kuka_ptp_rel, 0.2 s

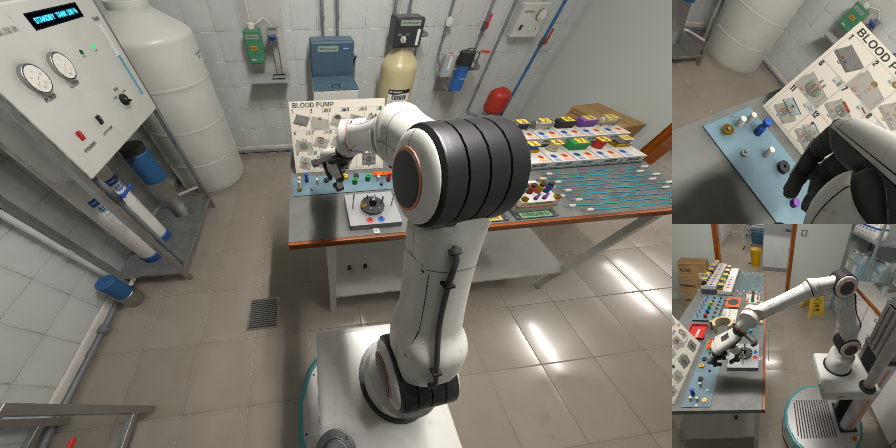R joints -4 15 104 3 29 -30, 687 81 101, 0 -7 -100, 96 29 -2, 16, tips 24 40 155, 24 93 157, 9 62 105, -14 57 94, -30 55 85. Torso joints 460. Base. Camera 18 148 671, 63 -7 -77, -11 -99 0

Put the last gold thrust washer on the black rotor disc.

PTP_REL {A1 -0.82, A2 4.94, A3 -5.23, A4 8.50, A5 2.93, A6 -14.29}
GRIP(15.7)
